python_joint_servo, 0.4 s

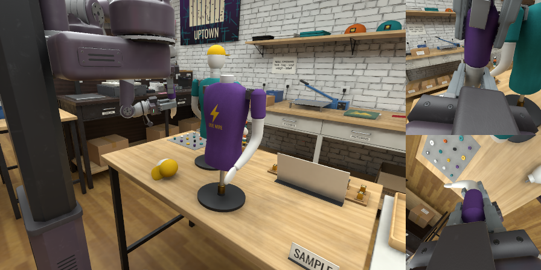R joints -49 52 21 61 -1 32 85, 431 239 336, 17 18 -97, -56 -79 -25, 40. L joints 38 72 62 54 -62 -102 -22, 450 247 267, 91 -39 13, -35 -90 -24, 33. Torso joints 977. Base. Camera -197 -635 441, 67 68 -30, 72 -70 2
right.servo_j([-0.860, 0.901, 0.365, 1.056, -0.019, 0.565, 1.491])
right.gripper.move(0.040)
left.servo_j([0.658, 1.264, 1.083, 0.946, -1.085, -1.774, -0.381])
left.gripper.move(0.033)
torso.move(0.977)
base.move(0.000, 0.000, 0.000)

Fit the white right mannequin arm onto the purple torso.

right.servo_j([-0.862, 0.899, 0.368, 1.059, -0.024, 0.559, 1.496])
right.gripper.move(0.030)
left.servo_j([0.659, 1.264, 1.084, 0.946, -1.086, -1.773, -0.380])
left.gripper.move(0.062)
